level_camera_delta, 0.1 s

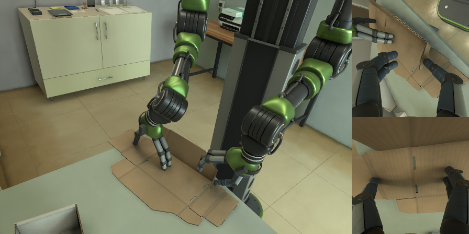R -36 579 629, 0 100 -1, 74 0 -68, 126, tips 0 -78 143, 12 77 144, -12 78 144. L 146 531 506, -59 75 28, 72 65 -24, 53, tips 0 36 146, 12 -34 147, -12 -34 147. Base. Camera 592, 5 56 83, 100 -9 0

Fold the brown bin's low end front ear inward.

R503516506505500504497t500503501i500498502m500497501 L488497510495513498499t500498500i500500500m500500500 B500500500
